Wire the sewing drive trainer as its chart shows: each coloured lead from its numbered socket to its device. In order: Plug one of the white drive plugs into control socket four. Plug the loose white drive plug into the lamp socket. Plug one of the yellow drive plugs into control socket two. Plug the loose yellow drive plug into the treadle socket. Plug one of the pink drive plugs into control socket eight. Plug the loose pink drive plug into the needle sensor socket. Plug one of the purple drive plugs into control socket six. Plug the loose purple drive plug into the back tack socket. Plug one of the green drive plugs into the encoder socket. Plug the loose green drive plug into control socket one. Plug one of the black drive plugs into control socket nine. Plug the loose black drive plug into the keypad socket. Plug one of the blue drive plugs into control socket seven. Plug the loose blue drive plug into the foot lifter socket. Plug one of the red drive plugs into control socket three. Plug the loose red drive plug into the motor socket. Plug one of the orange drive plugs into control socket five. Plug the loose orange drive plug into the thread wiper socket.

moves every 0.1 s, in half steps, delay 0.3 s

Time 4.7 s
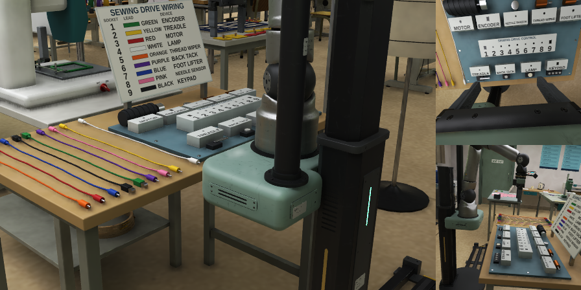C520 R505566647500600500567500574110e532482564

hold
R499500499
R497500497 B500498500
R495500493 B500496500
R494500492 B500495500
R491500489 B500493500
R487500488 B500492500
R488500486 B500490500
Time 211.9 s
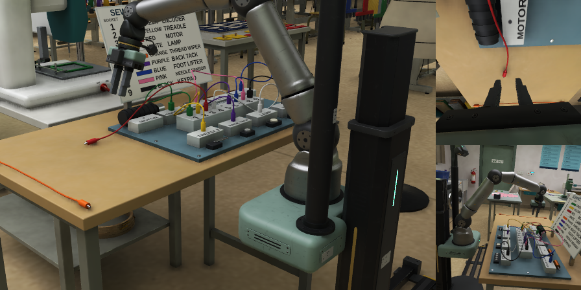C520 R425607627474593472576501435028e518535600

hold
R500500500
hold
hold
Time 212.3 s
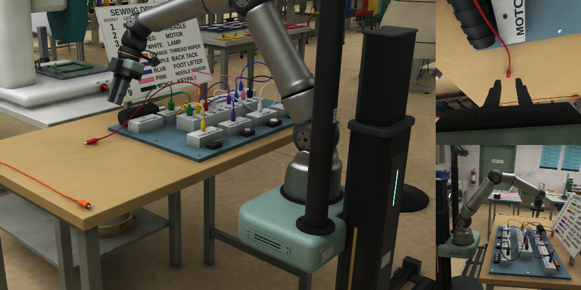C520 R423612626468590471568500426028e518536601

R494508495497502503503
R488518489493504507500
R481528483489506512500
R475536477488510516500
R469546472485512519500
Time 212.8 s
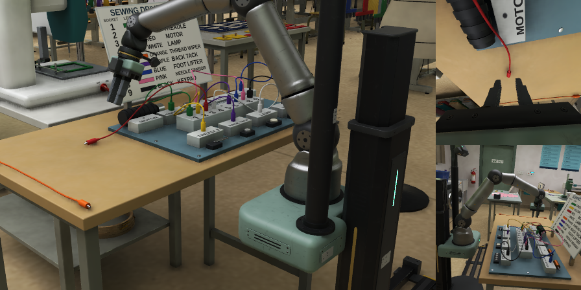C520 R422613626467590471567500426031e518536601

R464550471483514522500
R467548473484512521500
R472544475488508516500e487516518
R476540479493506510500e485516514
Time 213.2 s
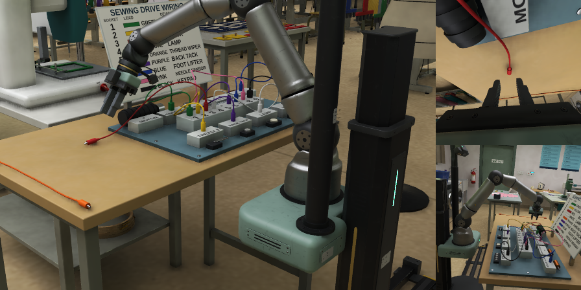C520 R417621621455582465562501421031e517537604

R482534481495504506500
R485530487
R487530488
R491518492
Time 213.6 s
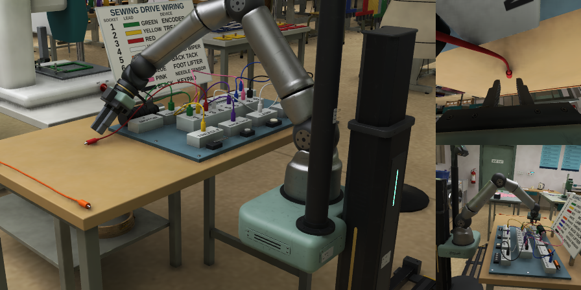C520 R410631615443573462556500417031e515541608

hold
hold
R500500500500500500469
hold
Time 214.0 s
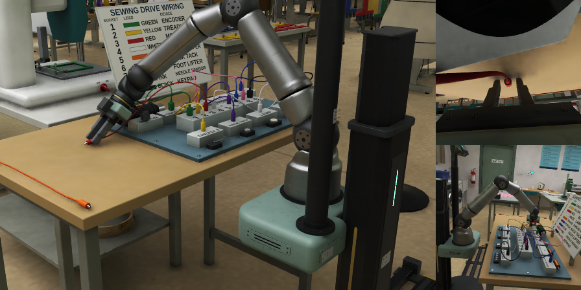C520 R407637613442571461555500417031e512544610

hold
hold
hold
hold
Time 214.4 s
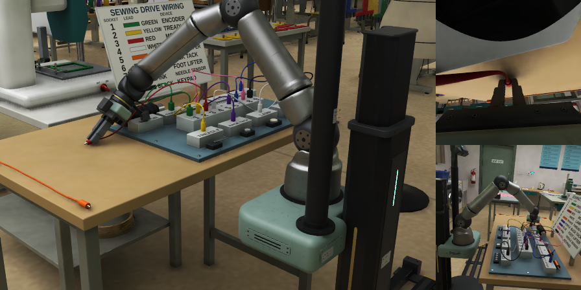C520 R407637613442571461555500417013e512544610

R504478501501498499500
R507456504505494494500
R512438505512488489500
R516430509517484483500
R521424513520482480500
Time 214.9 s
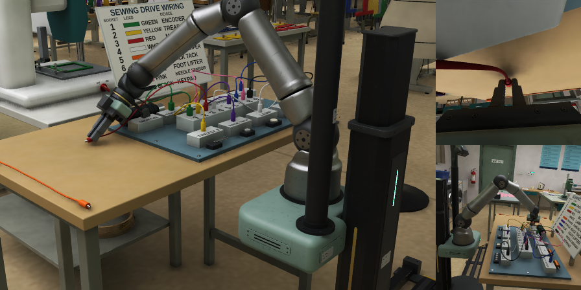C520 R408634613443572461556500417013e512543610

R522428514521480479500
R522430514523478480500
R522428514523478480500
R524430516524480479500
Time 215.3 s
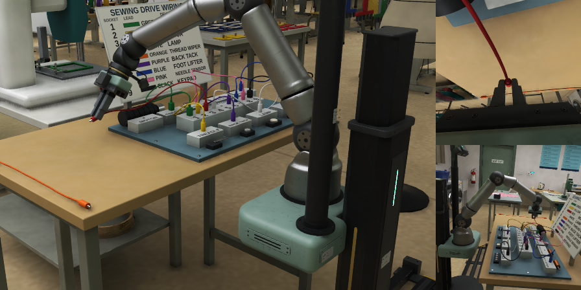C520 R412618615457584465566503425013e514538601

R524432519524478479500
R525436520523478480500
R528440523523478480500
R534444525524480482500
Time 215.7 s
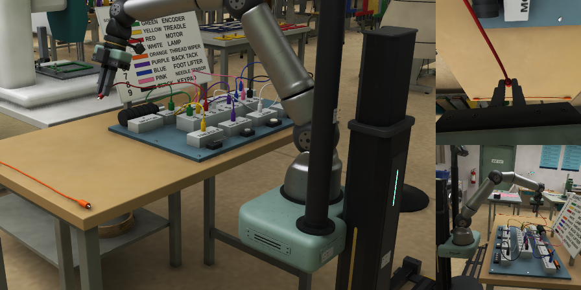C520 R417602619476594477578504438013e513536596

R537450528526480483500
R543458533526478483500
R548470540526478486500
R552484544528478487500
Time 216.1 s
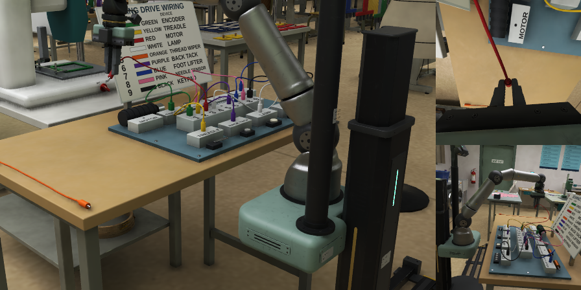C520 R424589624493599492588503452013e511537594

R553498542529478488500
R543516539529478491500
R533530532529478494500
R523544523529478494500
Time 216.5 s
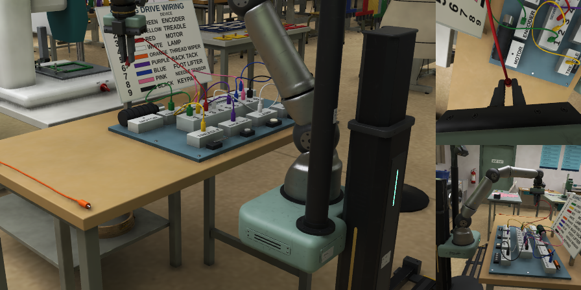C520 R435583633503599513595501469013e515534590

R514554518529480494500
R505564512531480495500
R500572508531478495500
R500572506530478497500
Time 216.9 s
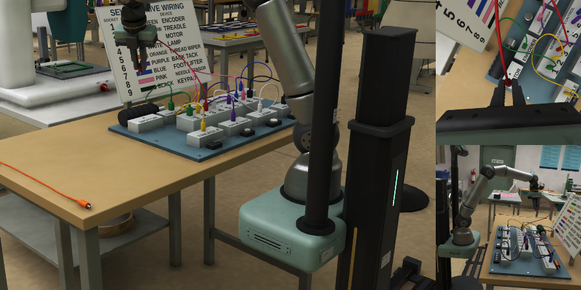C520 R442591640504593535599501485013e522529586

R499572504525482499500
R499570501514490499500
R499566501504496498500
R500550500
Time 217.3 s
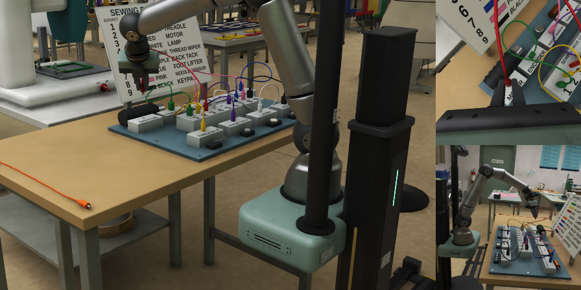C520 R442607642499583556600500502013e523528582

R500532500
R500514500
R500504500
hold
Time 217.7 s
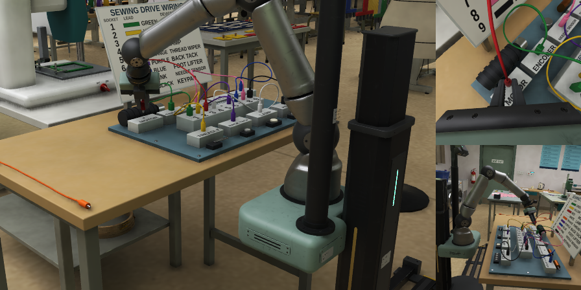C520 R442620642498580559600499505013e519530581

hold
hold
R500508500
R500516500500500503500
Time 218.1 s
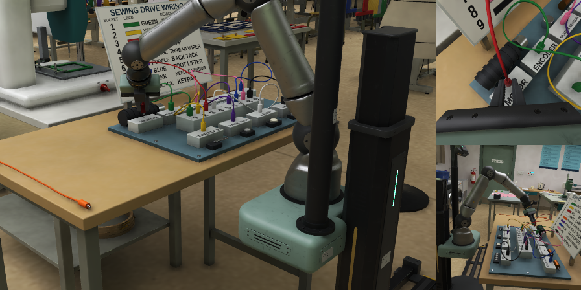C520 R442621642498581559600499505013e518530582

R499520501
R500518500
R500520500
R500524500499500499500
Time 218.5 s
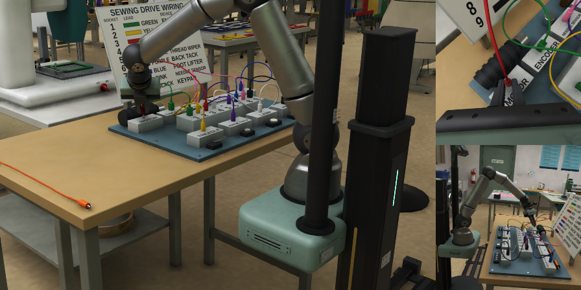C520 R442623642497580559600500505013e518531582

R500524500
R500524500
R500522500
hold
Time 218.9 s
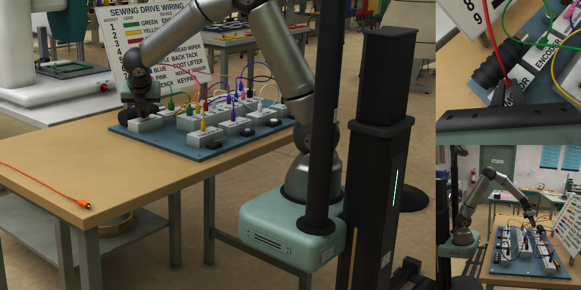C520 R442625642497580560600500505013e516531582

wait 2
R499518501
R499510501
R499500501
R500498503
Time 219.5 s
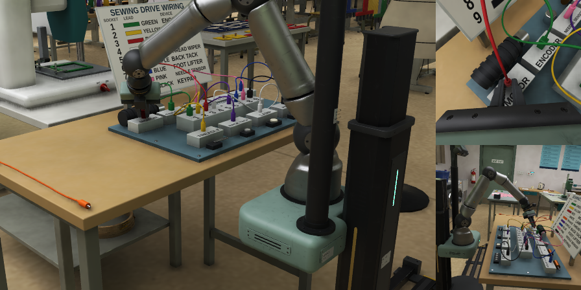C520 R442626642497579561600500505013e516532581

R500498503500500500512
hold
R500498500
hold
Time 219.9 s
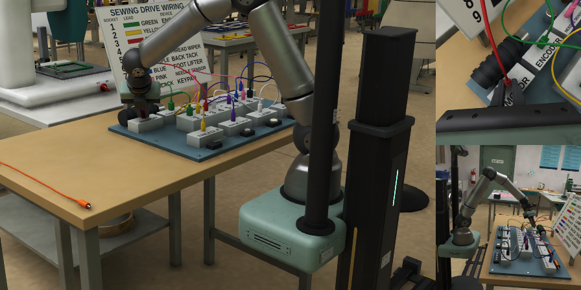C520 R442626642498581559600500505012e516532582

R500498500
R500484500
R500466500499500501500
R500446500496498502500
R500430497492496500504
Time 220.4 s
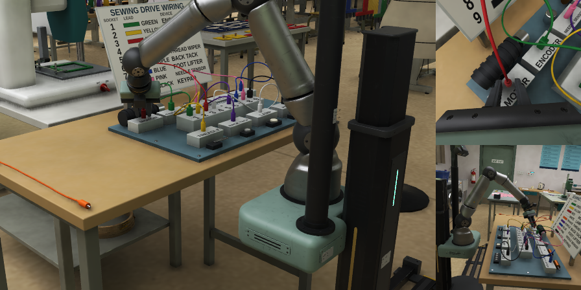C520 R442625642498580560600500505025e516531582

R500414494483490498500
R500406494477486496500
R497402489474484496500
R495406479471484496500
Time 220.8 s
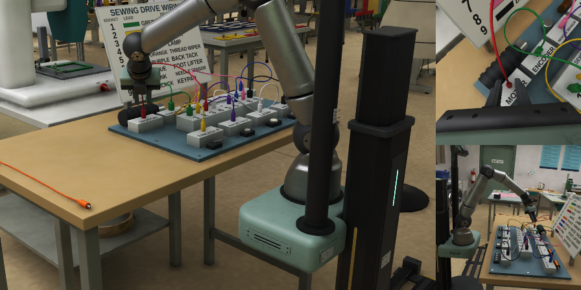C520 R442614642496582557600501506029e522529581

R491420459470484495500
R484440437471482493500
R478472413473482492500
R475502399473484492500
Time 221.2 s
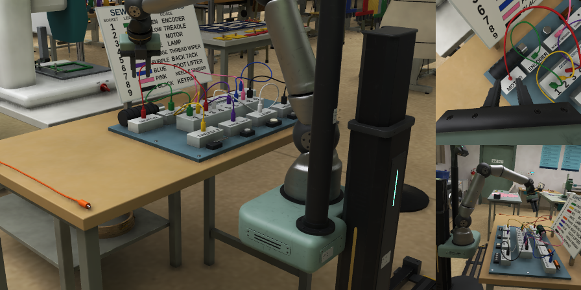C520 R441592639493592539598500518029e529526583

R473520395474486490500
R474528397475486491500
R473536398477484490500
R476538401475484489500
